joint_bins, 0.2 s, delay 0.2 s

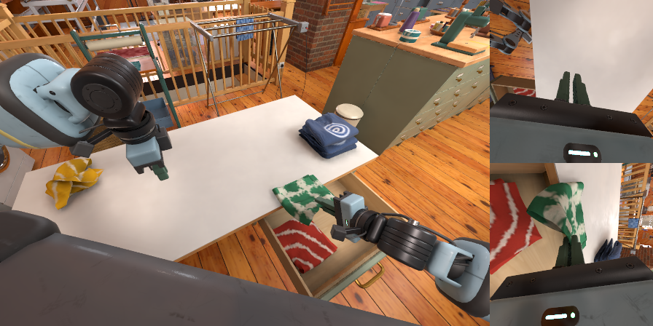R joints 70 61 -75 129 23 -39 136, 468 -156 844, 61 51 -60, 47 37 80, 3. L joints 110 61 -73 130 95 -102 15, 383 260 989, -1 2 -100, 81 59 1, 8. Torso joints 415. Base. Head 12 50. Camera 185 16 1317, 63 13 -77, 21 -98 0

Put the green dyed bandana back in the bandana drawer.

137 132 126 122 149 128 113 1 128 128 128 128 128 128 128 21 128 128 128 128 128 128
